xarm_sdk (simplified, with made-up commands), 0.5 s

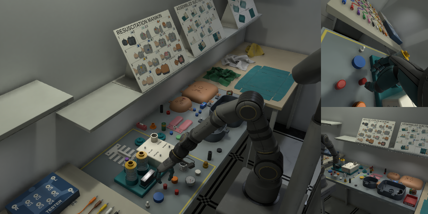R 431 166 58, 0 0 -100, 65 76 0, 30, tips 13 18 104, 20 60 105, 5 61 105. Base. Camera -68 885 1018, 49 -68 -55, -81 -58 0
arm.set_servo_cartesian([431.1, 165.7, 57.8, 179.9, -0.1, 139.6])
arm.set_gripper_position(314)
arm.move_thumb(12.7, 18.1, 104.2)
arm.move_index(20.1, 59.9, 104.7)
arm.move_middle(5.1, 60.9, 104.8)
base.move(0.0, 0.0, 0.0)

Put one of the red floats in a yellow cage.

arm.set_servo_cartesian([430.0, 163.0, 39.5, 179.9, 0.0, 140.1])
arm.set_gripper_position(318)
arm.move_thumb(12.9, 17.7, 103.9)
arm.move_index(20.2, 60.0, 104.7)
arm.move_middle(5.6, 60.5, 104.8)
base.move(-0.1, 0.0, 0.0)
